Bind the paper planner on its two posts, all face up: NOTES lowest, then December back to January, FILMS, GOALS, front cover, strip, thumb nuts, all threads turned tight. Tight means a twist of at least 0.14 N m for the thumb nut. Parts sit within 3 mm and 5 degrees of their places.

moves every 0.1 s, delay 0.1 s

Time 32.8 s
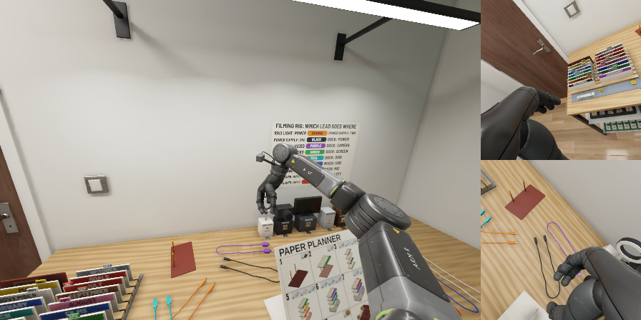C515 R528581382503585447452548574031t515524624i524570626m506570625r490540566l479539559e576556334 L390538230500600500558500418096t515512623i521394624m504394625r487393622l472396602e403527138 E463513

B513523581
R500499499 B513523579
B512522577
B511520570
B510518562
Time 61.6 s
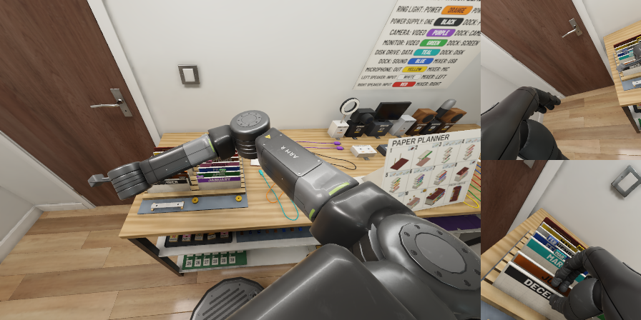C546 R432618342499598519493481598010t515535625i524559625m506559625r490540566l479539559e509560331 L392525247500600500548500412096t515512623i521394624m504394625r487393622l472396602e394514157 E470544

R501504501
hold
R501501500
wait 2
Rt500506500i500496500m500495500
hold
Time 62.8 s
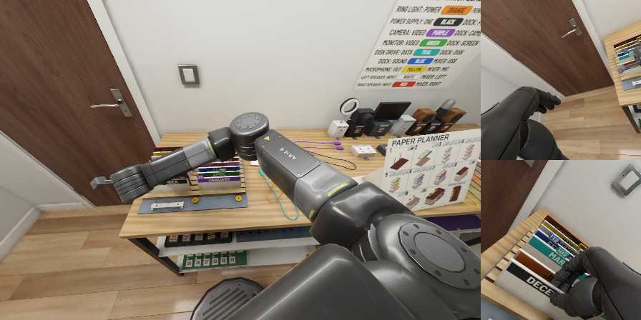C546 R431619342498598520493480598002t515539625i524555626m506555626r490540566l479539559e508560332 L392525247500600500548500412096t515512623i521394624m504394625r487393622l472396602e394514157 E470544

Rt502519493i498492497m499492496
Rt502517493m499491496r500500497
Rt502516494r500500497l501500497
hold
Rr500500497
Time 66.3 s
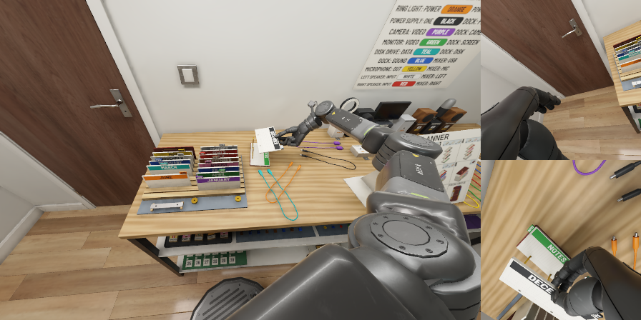C546 R549616400402518503518598504000t515541624i523555625m507554625r490542556l478541551e598568320 L391525247500600500548500412096t515512623i521394624m504394625r487393622l472396602e393514157 E470544

R510513505497504503500
R504505502
hold
hold
Rt500516493i499492496m499493497r500501499l500501499
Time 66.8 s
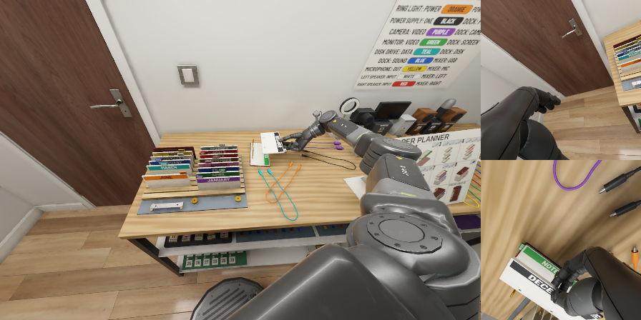C546 R553621402401514507514599499000t515541624i523555625m507554625r490542556l478541551e595571321 L391525247500600500548500412096t515512623i521394624m504394625r487393622l472396602e393514157 E470544

hold
R499499500499500500500
R494498500500500500500
R486496501501501501500
R479494502503502501500
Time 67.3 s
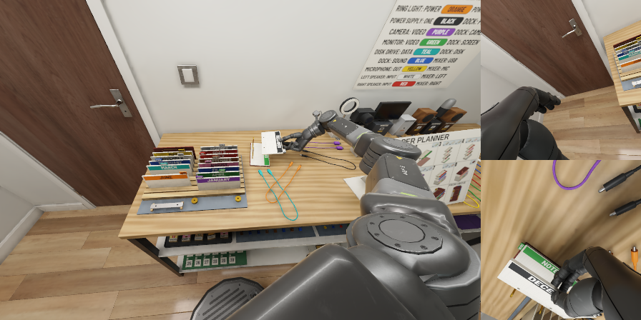C546 R551621402401514507514599499000t515540624i524554624m506555625r490543556l478542550e596570321 L391525247500600500548500412096t515512623i521394624m504394625r487393622l472396602e393514157 E470544

R475495502503502501500
R477497501503501501500
R483501500
R490503499
R494504499
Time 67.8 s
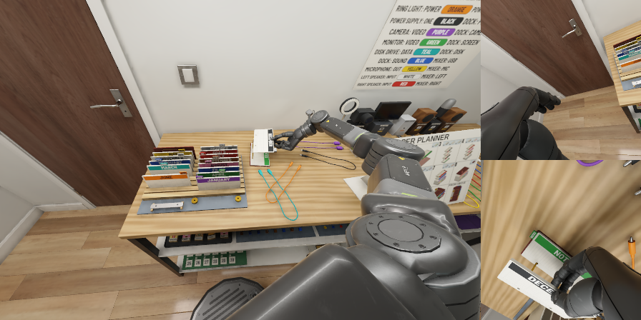C546 R542620403401512510513599503000t515540624i524554624m506555625r490543556l478542550e596571320 L391525247500600500548500412096t515512623i521394624m504394625r487393622l472396602e393514157 E470544

R496504499
R497504500
R498503500
R498503499
R498502499500501499500
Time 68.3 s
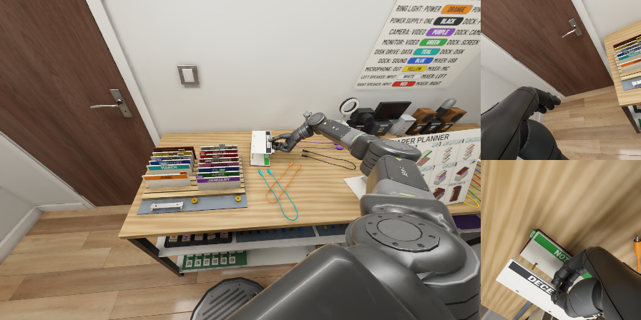C546 R540622402401512510512599503000t515541624i524555624m506554625r490543556l478542550e596572320 L391525247500600500548500412096t515512623i521394624m504394625r487393622l472396602e393514157 E470544

R498502500500501497500
R499501501500500496500t502517494i498493498
R499501501499500495500
R499501500499500495500
R499502500500500496500
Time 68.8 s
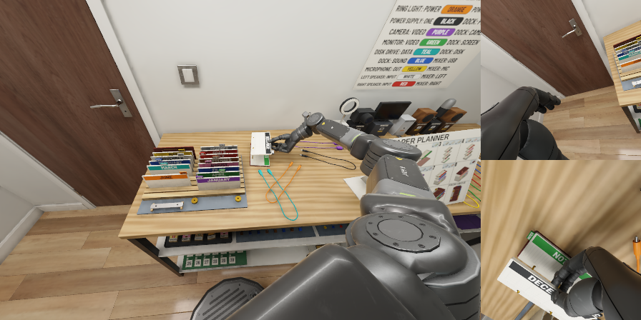C546 R540623402402518510518598502000t515541624i524555625m506555625r490543556l478542550e596571321 L391525247500600500548500412096t515512623i521394624m504394625r487393622l472396602e393514157 E470544

R500501500500500497500
hold
R499500500
hold
hold
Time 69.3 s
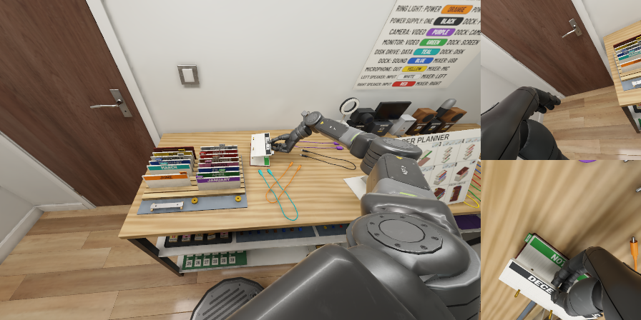C546 R540624402403521510521598502000t515541624i524555625m506555625r490543556l478542550e596571321 L391525247500600500548500412096t515512623i521394624m504394625r487393622l472396602e393514157 E470544

hold
hold
R498499500
hold
R498499500
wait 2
R498505500500500497500
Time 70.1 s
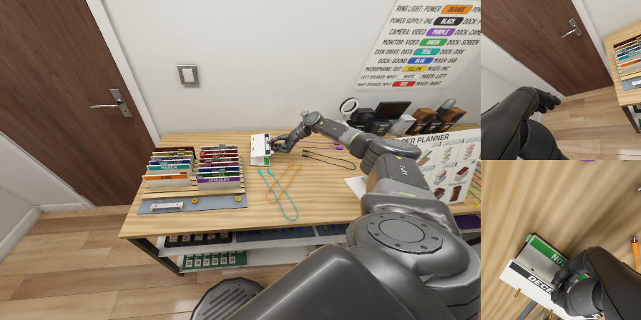C546 R540624402403521510521598502000t515541624i524555625m506555625r490543556l478542550e595571321 L391525247500600500548500412096t515512623i521394624m504394625r487393622l472396602e393514157 E470544

R498512500500500495500
R498518500499500493500
R498519501499500492500
R497517501499500492500
R498514500500500493500
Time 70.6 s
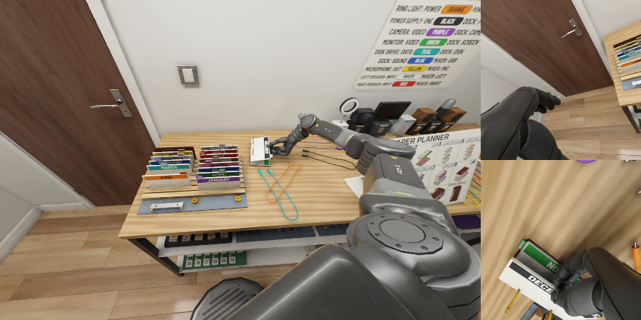C546 R539632402405531510531595501000t515541624i524555625m506555625r490543556l478542550e593572323 L391525247500600500548500412096t515512623i521394624m504394625r487393622l472396602e393514157 E470544

R499508500
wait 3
Rt501508497i499496498m500497498
Rt500499500i500499500m500499500
Ri500501500m500501500
Rt500499500i500502500m500502500
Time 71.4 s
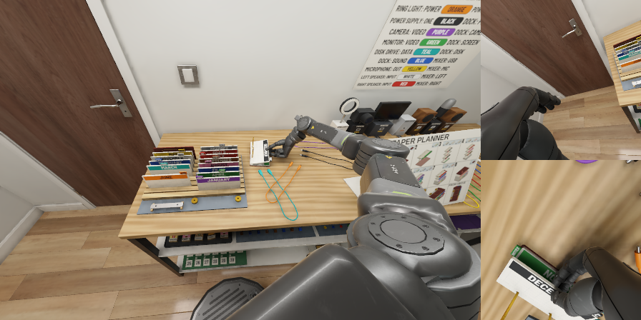C546 R539635402407535510536593501002t515539625i524556625m506555625r490543556l478542550e592572323 L391525247500600500548500412096t515512623i521394624m504394625r487393622l472396602e393514157 E470544

Rt500499500i500503500m500503500
Rt500498500i500503500m500503500
Rt500497500m500503500
Rm500503500
Ri500499500m500503500
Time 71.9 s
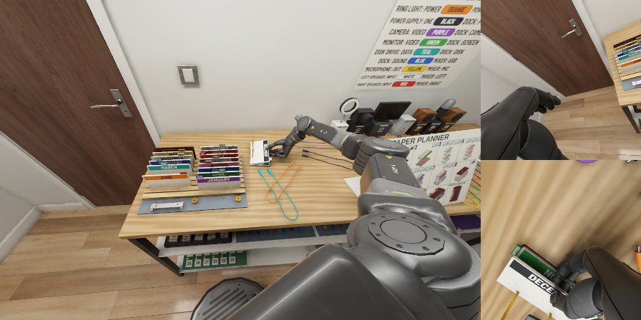C546 R539635402407536510536593501008t515536625i524560625m506558625r490543556l478542550e592572323 L391525247500600500548500412096t515512623i521394624m504394625r487393622l472396602e393514157 E470544

hold
Rm500503501
hold
R504501499m500504501
R511500499
R518497498
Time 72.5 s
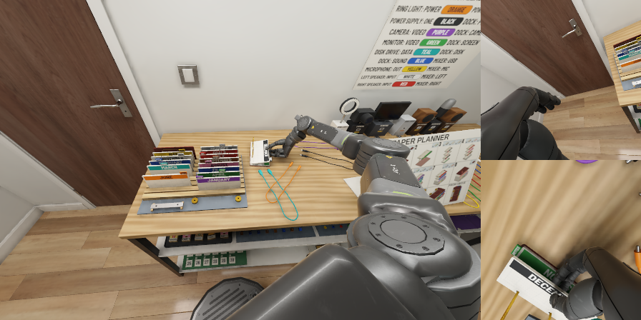C546 R540635402407536510536593501008t515536625i524559625m506559625r490543556l478542550e592572323 L391525247500600500548500412096t515512623i521394624m504394625r487393622l472396602e393514157 E470544

R520493498500499499500
R509481497503496497500
R488466496506493494500t500499500m500498500r500499502l500499501
R470454493508490492500m500497500r500498506l501498505
R462449492509488490500r500499505l500498504e501479504
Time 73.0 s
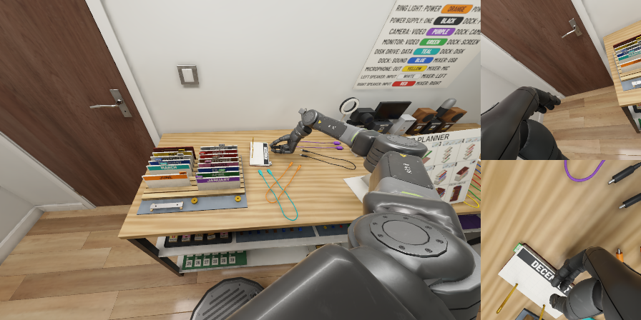C546 R540623400409542504542590510009t515535625i524558625m506561626r490541558l478541552e597566321 L391525247500600500548500412096t515512623i521394624m504394625r487393622l472396602e393514157 E470544

R456451491511486488500r500501505l501499506
R449458490512483487500r500499504
R443469488514481486500i500501500r500499505l501499504
R439480488515480485500l500500502
R437489486515480484500
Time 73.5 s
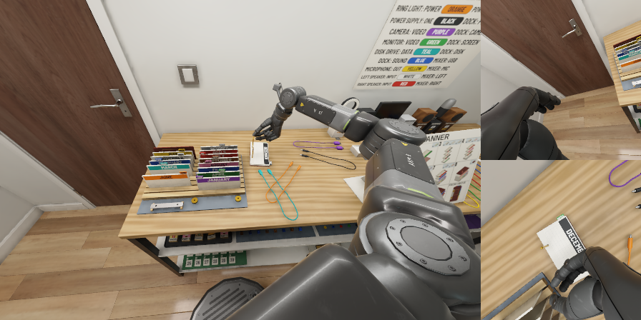C546 R515605394423563491554572544009t515535625i524559625m506559625r490540565l479539559e590560327 L391525247500600500548500412096t515512623i521394624m504394625r487393622l472396602e393514157 E470544

R437494486515480484500l500500501
R436496486516480484500
R436496485516480484500
R437496485516480484500e447491517
R438496484516480484500
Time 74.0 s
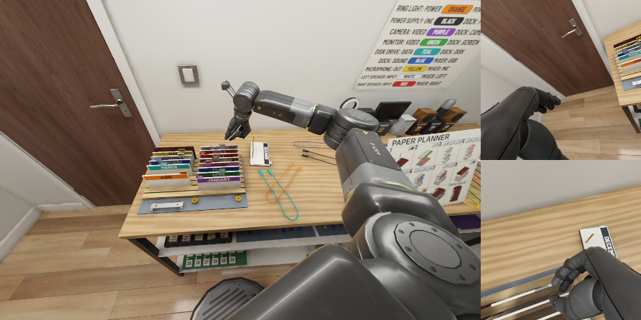C546 R484604387449585488549540578010t515535625i524559625m506559625r490540566l478539560e567558338 L391525247500600500548500412096t515512623i521394624m504394625r487393622l472396602e394514157 E470544

R438496485516480484500
R438497484515480484500
R438497484515480484500
R438498483516480484500
R440499484516481485500
